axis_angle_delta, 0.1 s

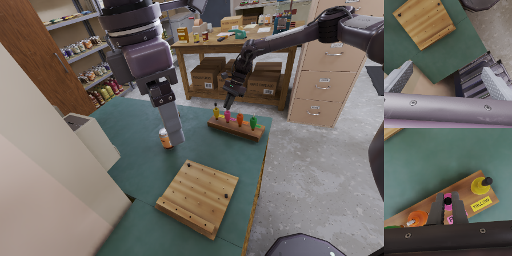R 541 -456 155, 31 40 -86, 79 -61 0, 11. L 505 86 512, 0 0 -100, -71 71 0, 110. Base. Camera 348 277 677, 38 -66 -64, -91 -37 -17

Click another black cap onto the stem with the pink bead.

right position: 0.0 -0.1 0.8; rotation: -0.70 0.72 -0.04 0.6; gripper: 0.0
left position: 0.0 -0.1 0.0; rotation: 0.82 0.57 0.01 0.1
base: 0.0 0.0 0.0
